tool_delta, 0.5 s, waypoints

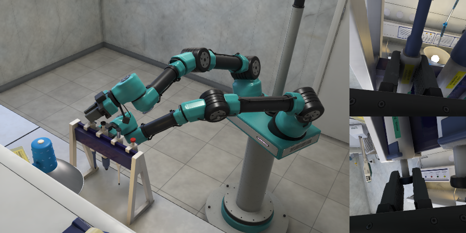R -282 778 1106, -80 53 -27, 32 0 -95, 17. L -281 917 1108, -57 0 -82, 82 1 -57, 24. Camera 1118, 2 57 82, 100 -4 0

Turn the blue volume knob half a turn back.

R501499501501500501517 L500500500500500501476
